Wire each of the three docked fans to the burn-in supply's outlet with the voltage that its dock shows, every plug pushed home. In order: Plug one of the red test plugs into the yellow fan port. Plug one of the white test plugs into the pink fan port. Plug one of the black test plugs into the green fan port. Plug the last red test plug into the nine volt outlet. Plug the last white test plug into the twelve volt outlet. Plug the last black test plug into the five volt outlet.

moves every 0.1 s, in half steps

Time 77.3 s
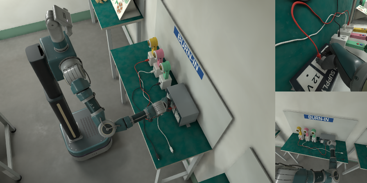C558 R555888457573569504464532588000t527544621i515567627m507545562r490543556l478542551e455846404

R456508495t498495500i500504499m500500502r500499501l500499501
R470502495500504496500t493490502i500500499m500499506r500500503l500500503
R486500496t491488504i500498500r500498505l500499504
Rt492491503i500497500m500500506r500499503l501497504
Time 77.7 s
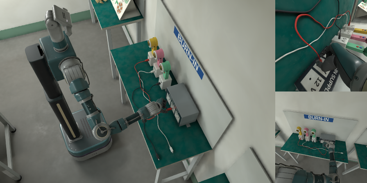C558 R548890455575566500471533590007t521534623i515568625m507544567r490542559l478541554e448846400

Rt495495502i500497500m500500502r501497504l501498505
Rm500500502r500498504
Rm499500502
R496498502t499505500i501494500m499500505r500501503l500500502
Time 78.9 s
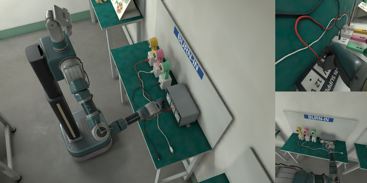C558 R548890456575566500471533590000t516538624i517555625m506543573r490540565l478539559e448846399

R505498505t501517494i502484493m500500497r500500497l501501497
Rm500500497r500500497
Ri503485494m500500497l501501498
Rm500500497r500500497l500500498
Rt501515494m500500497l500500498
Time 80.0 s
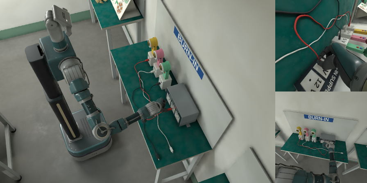C558 R548890456575566501470533589000t518539624i519555625m506544563r490542556l478541551e449846400

R508494501500498500500r499502499
R512492499
hold
hold
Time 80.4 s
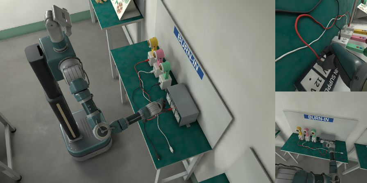C558 R549890456574567502469533589000t518540624i519555625m506545563r490543556l478542551e450846400

R508494503
hold
hold
R507494505
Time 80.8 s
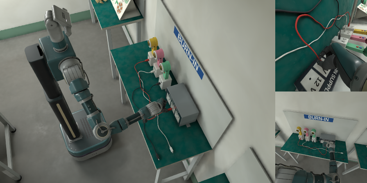C558 R549890455574567502469533589000t518539624i519555625m506545563r490543556l478542551e450846400

R507492507
R511492509500498498500
R517494508500496500500
R517496506
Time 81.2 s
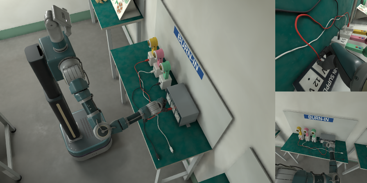C558 R549889456574567502468533589000t518540623i519555625m506545563r490543556l478542551e451846401

hold
hold
R518498504
R522500505500498498500
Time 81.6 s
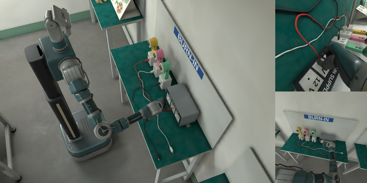C558 R549889456573568503466533588000t520540623i520556625m506545563r490543556l478542551e451845401

hold
R519498506
hold
hold
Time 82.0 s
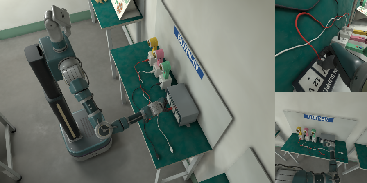C558 R550889456573568503465533588000t520541623i520557625m506545563r490543556l478542551e452846402

hold
R504500502500506496500
R494502499503510494500
R494502499
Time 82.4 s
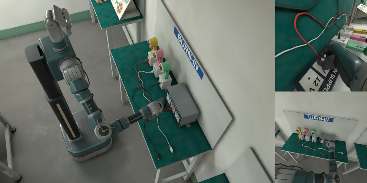C558 R550889456574567501469533589000t519541623i519556625m506545563r490543556l478542551e451846401

R496500502
hold
hold
R502498504t499512495i500484494m500500501r500500501l500500501
R504498504t498501498i499494497m500499505r500498503l501498502
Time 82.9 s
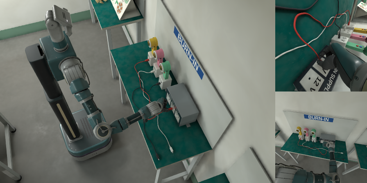C558 R550889456575566501470533590000t518540623i519556625m506545563r490543556l478542551e450846401

Rt497490501i498507500m500500506r500497508l500499504
R500494502t497486501i498513500m500498508r500499505l501499505
R490480503t497486501i497514501m500500504r500500503l500499503
R477466503500502500500m500500502r500500502l500500502
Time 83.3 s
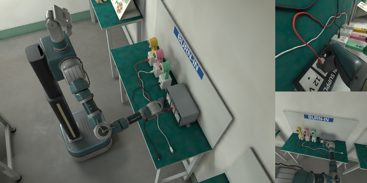C558 R550888457575566501470532590013t515527624i516567625m506543571r490541562l478540556e450845400

R471462493504514498500t500498500i499502500m500500502l500500502
R472468483508528497500i500499500m500500502r500500502
R479478471509538495500m500500502r500500502l501500502
R488482466509540495500
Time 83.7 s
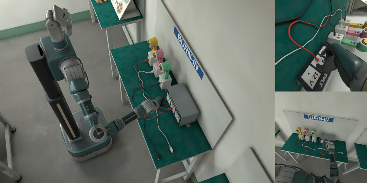C558 R545882453576565492486529595016t515525624i515569625m506543573r490541565l478540558e444843395

R493488459511540495500m500500501
R495488453511538495500l500499501
R496492447509538495500
R501494444509540495500
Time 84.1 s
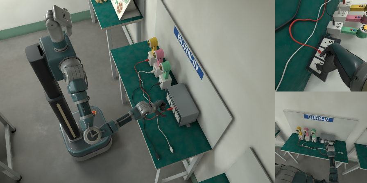C558 R544880443573564476512522597016t515525624i515569625m506543574r490541566l478539560e436846394

R501498440509540495500
R503498436509540495500e467538520
R506500434509538495500e473540523
R508502432509540495500e479538526
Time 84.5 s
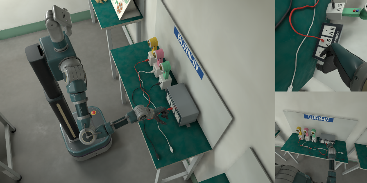C558 R545880429566564461539515591016t515525624i515569625m506543574r490541566l478539560e429853398

R510504433509540495500e485534526
R512504433509540495500e491532529
R512508435509538495500e496532532
R512510435509538495500
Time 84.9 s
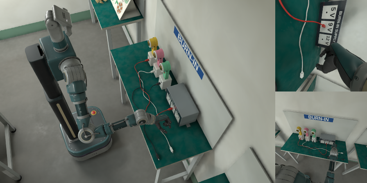C558 R546881417557565450560508580016t515525624i515569625m506543574r490541566l478539560e427860403

R511512437509540495500
R511512441509540495500
R510514447509538493500
R512516451509538493500
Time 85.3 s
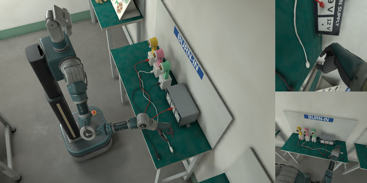C558 R549885403543567440581500559016t515525624i515569625m506543574r490541566l478539560e429866411

R511518457509540495500
R509520461508538497500
R505528470506528497500
R503532476502516496500
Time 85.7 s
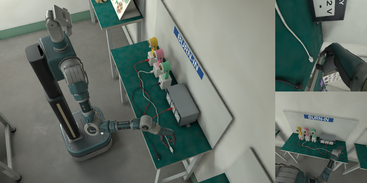C558 R550889395531570436592496539016t515525624i515569625m506543574r490541566l478539560e434871420

R501522488500508498500
R498508496
hold
hold
hold
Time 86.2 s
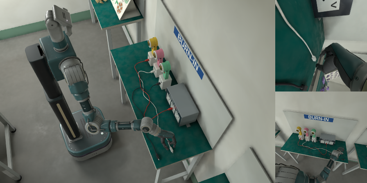C558 R551893393528570435594495534016t515525624i515569625m506543574r490541566l478539560e434871422

hold
R498496500
hold
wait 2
R502510502
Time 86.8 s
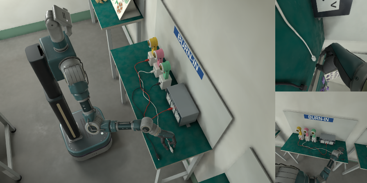C558 R551892393528570435594495534016t515525624i515569625m506543574r490541566l478539560e434871422

R504520504
R503528506
R502522504
R500518502
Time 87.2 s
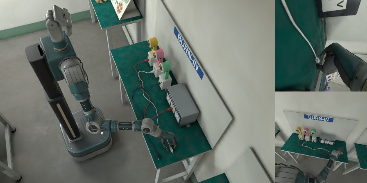C558 R552898393528570435594495534016t515525624i515569625m506543574r490541566l478539560e435872424

R498512502
hold
hold
R498498500500502500500
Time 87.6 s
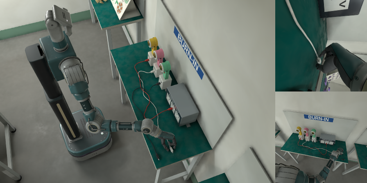C558 R552899393528570435594495534016t515525624i515569625m506543574r490541566l478539560e435872424

hold
hold
hold
Rt500504500i500495500
hold
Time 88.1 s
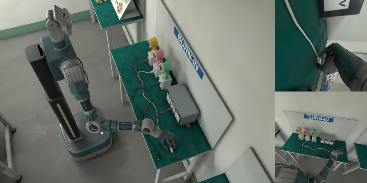C558 R552899393527570434594495533013t515527624i515566626m506543574r490541566l478539560e435872424

Rt500504500i500495500
Rt500504500i500495500
Rt500504500i500495500
Rt500504500i500494500
